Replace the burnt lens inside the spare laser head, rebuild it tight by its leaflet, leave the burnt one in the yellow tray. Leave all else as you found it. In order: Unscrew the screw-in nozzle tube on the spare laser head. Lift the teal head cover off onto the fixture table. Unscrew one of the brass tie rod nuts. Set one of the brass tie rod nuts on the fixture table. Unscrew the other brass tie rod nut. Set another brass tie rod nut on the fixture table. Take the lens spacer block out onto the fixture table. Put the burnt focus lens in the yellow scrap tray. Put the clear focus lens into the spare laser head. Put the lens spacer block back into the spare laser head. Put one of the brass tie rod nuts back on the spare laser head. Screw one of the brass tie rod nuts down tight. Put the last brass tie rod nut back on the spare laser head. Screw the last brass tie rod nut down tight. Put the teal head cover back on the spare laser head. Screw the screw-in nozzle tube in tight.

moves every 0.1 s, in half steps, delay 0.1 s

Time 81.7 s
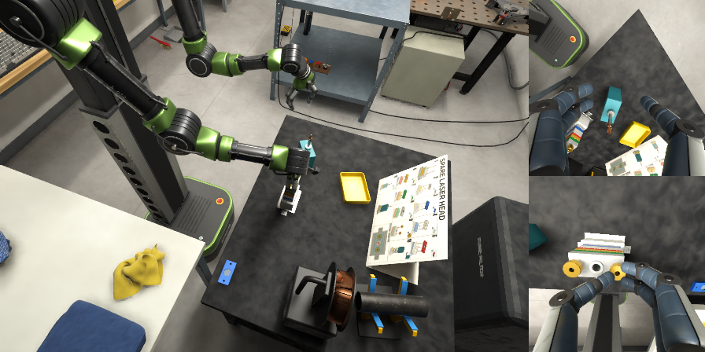C556 R532722388502600496504496400007t500488640i512514645m488512645e451643382 L544701478500600500592499539066t500542645i512459647m488459647e445661489

R495514495497348492500t500520490i500478490m500480490
R495514495493348489500
R494514497491348491500
R496516497489346492500
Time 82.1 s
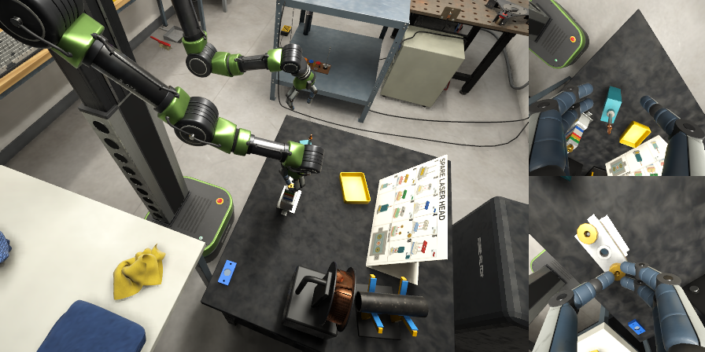C556 R531722387509600499579492440007t500488640i512513645m488512645e460635384 L544701478500600500592499539066t500542645i512459647m488459647e445661489

R496516497488346498500
R498514498490346503500
R498514498489348505500
R498516498491346507500
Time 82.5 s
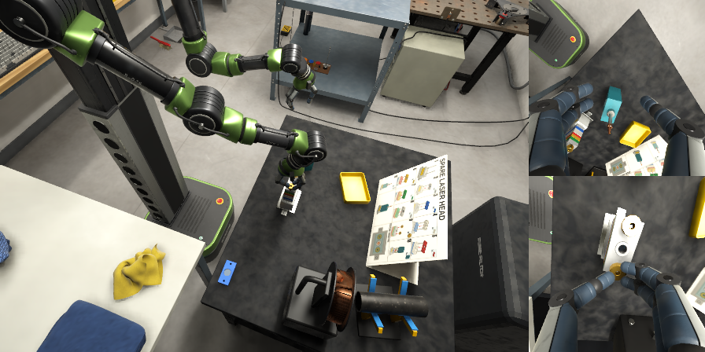C556 R532722387511599502599489513007t500488640i512514645m488512645e464632388 L544701478500600500592499539066t500542645i512459647m488459647e445661489

R498516498493346509500
R498516500494346511500
R496516499495346507500
R494516499495346503500i500479490
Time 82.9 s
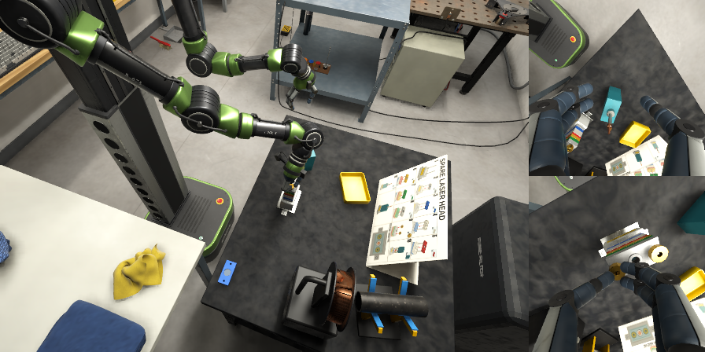C556 R532721387503600505553494584007t500488640i512513645m488511645e459636393 L544701478500600500592500539066t500542645i512459647m488459647e445661489

R494516499496346501500
R494516497496346499500m500481490
R492516497498346500500t500520491i500480491m500481491
R492516497498350500500
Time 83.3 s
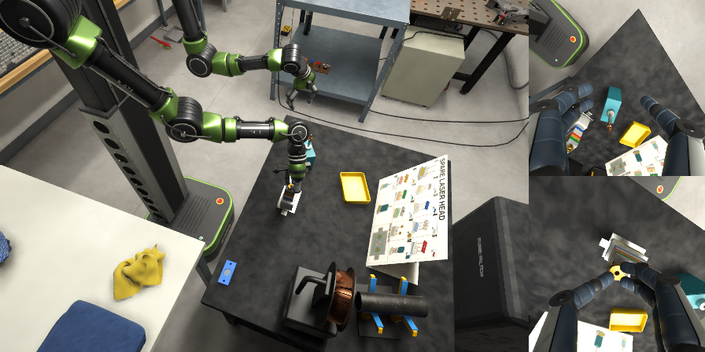C556 R532721388498600504468496595007t500488640i512513645m488511645e444648394 L544701478500600500592500539066t500542645i512459647m488459647e445661489

R492516497498364500500
R492516497498384498500
R493516495498410498500t500518491i500481491m500483491
R495516495498436498500t500517492m500483492
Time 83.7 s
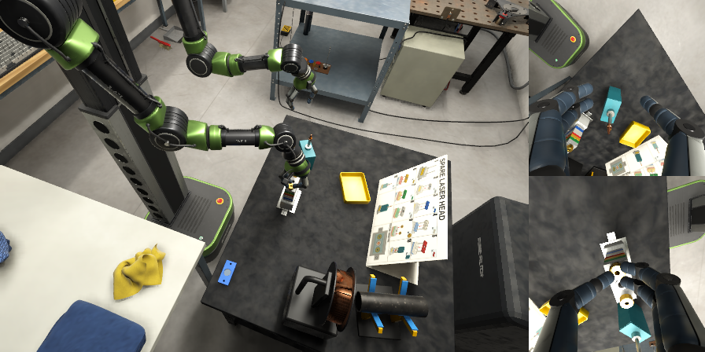C556 R532721388496600501410496543007t500488641i512513645m488511645e433654391 L544701478500600500592500539066t500542645i512459647m488459647e445661489

R495516495498462500500t500516493i500482492m500484492
hold
Ri500483492
hold
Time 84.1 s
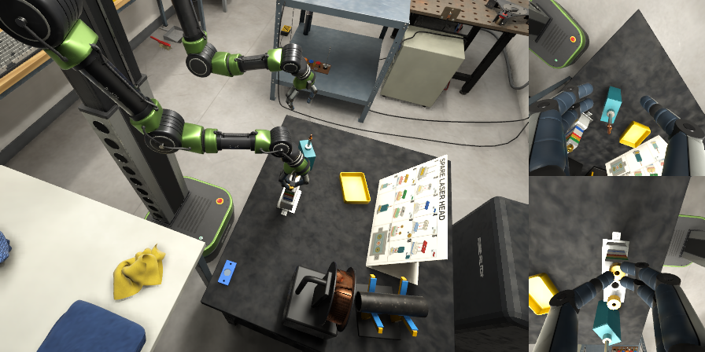C556 R532721388497600500401497517007t500488641i512513645m488511645e431655389 L544701478500600500592500539066t500542645i512459647m488459647e445661489

R495516493500498500500
hold
hold
Rm500484493
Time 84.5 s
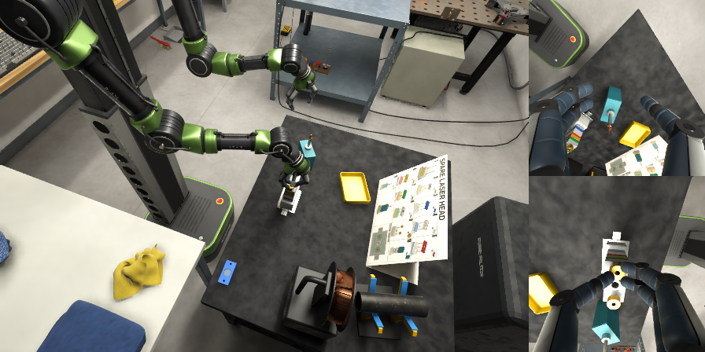C556 R532721388497600500401497516007t500488641i512514645m488512645e431655389 L544701478500600500592500539066t500542645i512459647m488459647e445661489

Rt500512495i500486494m500487494
R493514493t500502500i500496498m500497498
R493512493t500491504i500506501m500508501
R493510493498502502500t500488505i500509502m500511502
R493508495498526502500t500485506i500510502m500512502
R493508495498556502500t500483506i500506501m500508501
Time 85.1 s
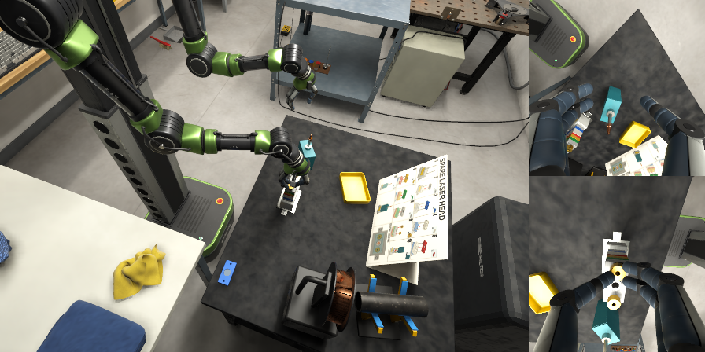C556 R532721388497600500401497516013t500488641i512518646m488517646e431655389 L544701478500600500592500539066t500542645i512459647m488459647e445661489

R496504497500592500500t500489503i500502500m500503500
R498496500498618500500t500499500
R498496500498636500500t500504499m500499500
R498496500498646500500
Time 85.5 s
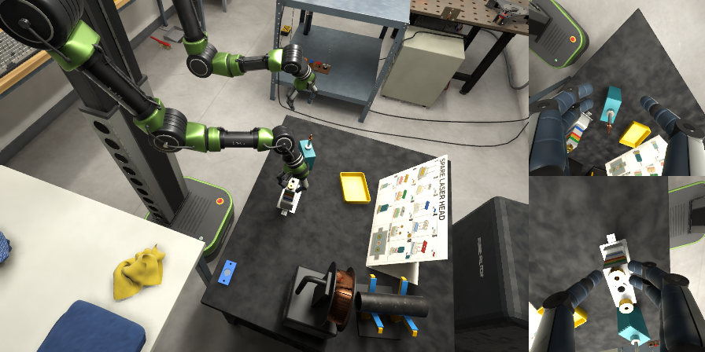C556 R531723387496600502424495565035t500472647i512523647m488524646e436652392 L544701478500600501592500539066t500542645i512459647m488459647e445661489

R498498498498650500500t500503499
R498498498498652500500
R498496498498652500500
R496496499500652498500
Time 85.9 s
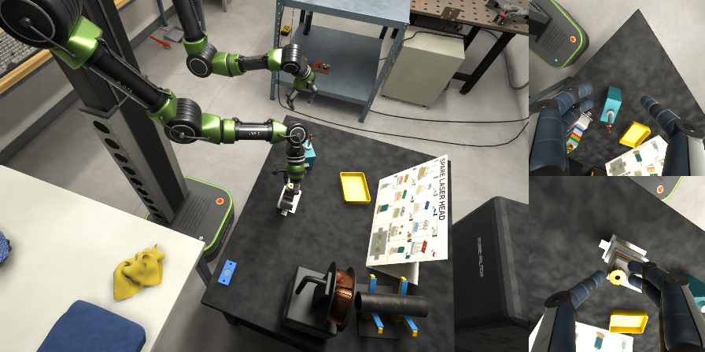C556 R532723387499600504490496599030t500476646i512523647m488523647e446646394 L544701478500600500592500539066t500542645i512459647m488459647e445661489

R494496499503650494500
R492496499505650491500
R492496499507650491500
R492496499509650493500
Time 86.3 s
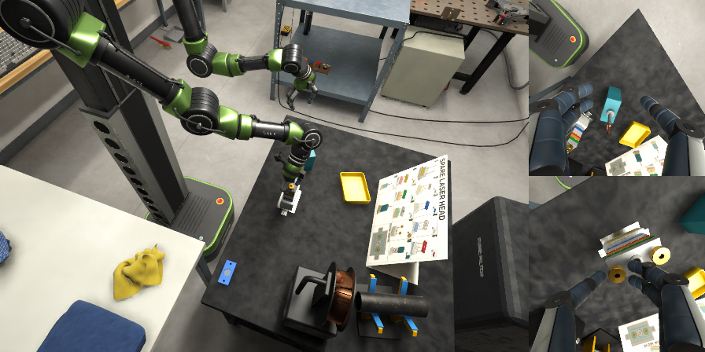C556 R532723387508600503578492563030t500476645i512523647m488523647e460635392 L544701478500600500592500539066t500542645i512459647m488459647e445661490

R494498499510650497500
R496498499512650504500
R498498500513652506500
R498498502513652508500
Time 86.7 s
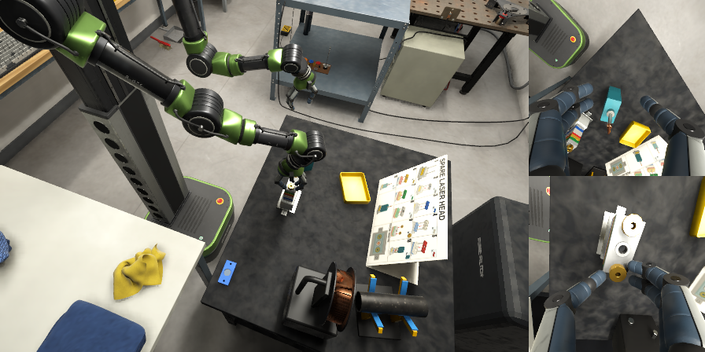C556 R532723387511599499597489480030t500476645i512523647m488523647e462633386 L544701478500600500592500539066t500542645i512459647m488459647e445661490

R498496502511652508500
R498498502507650509500
R500496500505650507500
R500498502504652503500
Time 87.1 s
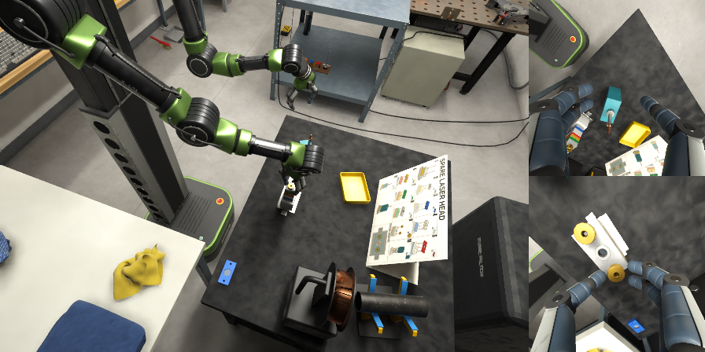C556 R532723387505600496556494417030t500476645i512523647m488523647e457638383 L544701478500600500592500539066t500542645i512459647m488459647e445661490

R498498502504652499500
R498498502503652496500
R498498500501652496500
R500500500501650496500
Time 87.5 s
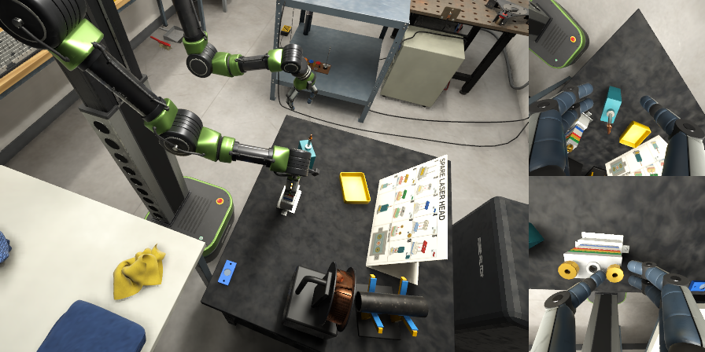C556 R532723387498600496461495408030t500476645i512523647m488523647e439650384 L544701478500600500592500539066t500542645i512459647m488459647e445661490

R500500500501636496500
R502502500499618494500
R502502500499592496500
R502502502499568496500
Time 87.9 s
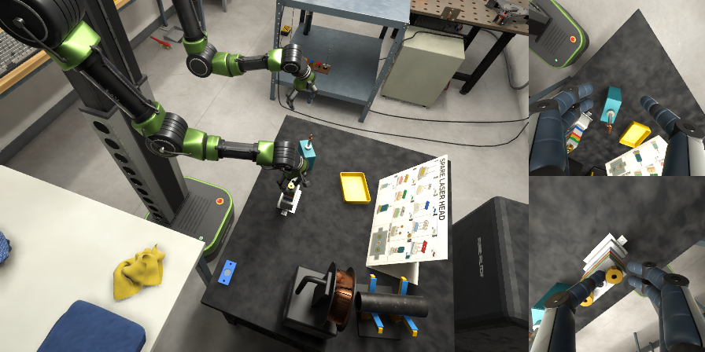C556 R531723387496600498411495455031t500475646i512523647m488523647e432654386 L544701478500600500592500539066t500542645i512459647m488459647e445661489

R500500500501540496500
hold
hold
hold
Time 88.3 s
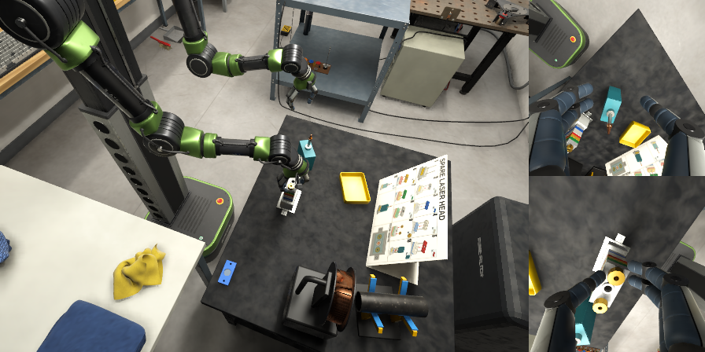C556 R532723387497600499401497484030t500476645i512523647m488523647e430655388 L544701478500600500592500539066t500542645i512459647m488459647e445661489

R498498500498500500500
hold
hold
hold
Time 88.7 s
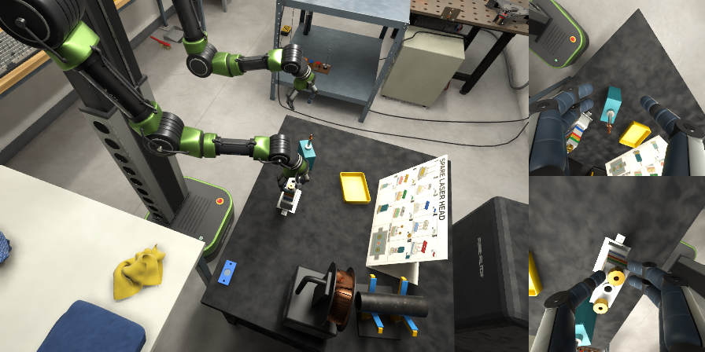C556 R532723387497600498401497484030t500476645i512523647m488523647e430655388 L544701478500600500592500539066t500542645i512459647m488459647e445661489

Rt500505500i500495500m500495500
hold
Rt500505500i500495500m500495500
Rt500501500i500499500m500499500
Rt500509497i500494498m500494498
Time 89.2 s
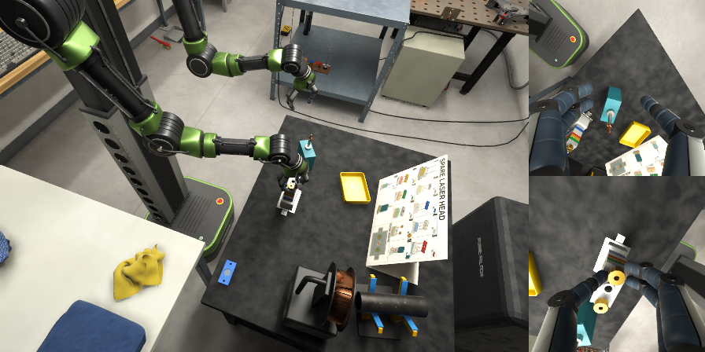C556 R532723387497600498401497484022t500479646i512519647m488519647e430655388 L544701478500600500592500539066t500542645i512459647m488459647e445661489

Rt500521490i500485494m500486494
Rt500527486i500481491m500481491
Rt500527486i500484493m500480491
R494498501502488500500t500528484i500484492m500478490
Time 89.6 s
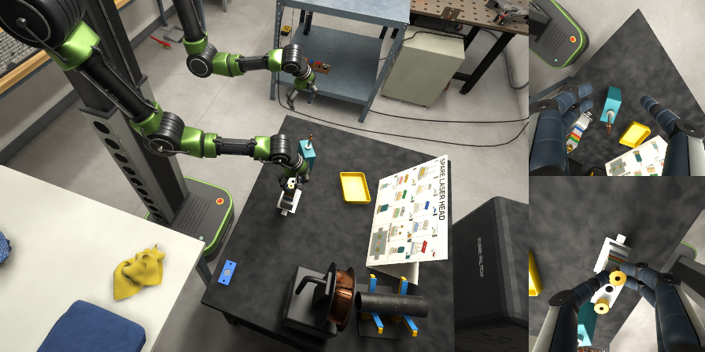C556 R532724387497600498401497484014t500483644i512512644m488516645e430655388 L545701478500600500592500539066t500542645i512459647m488459647e445661490

R495496503502462500500t500529483i500482492m500477489
R495496505504430503500
R495496505502398502500t500530483m500476489
R493496505502376502500i500481491m500475488
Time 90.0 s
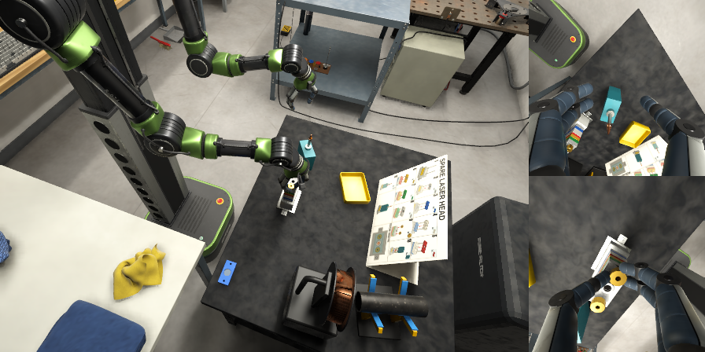C556 R533724387497600498405497468013t500484643i512512644m488516645e431654387 L544701478500600500592500539066t500542645i512459647m488459647e445661490

R494496503502360500500
R494496503504352501500
R492496501504348501500
R492496501504348501500
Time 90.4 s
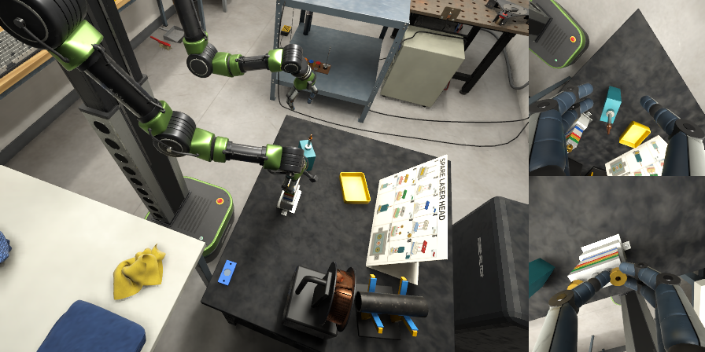C556 R533724388498600495464495407013t500484643i512512644m488516645e444647383 L544701478500600500592500539066t500542645i512459647m488459647e444661490

R492496499502348498500
R492496499501348496500t500529484i500482492m500476489
R492496497497348494500
R492496497495348491500
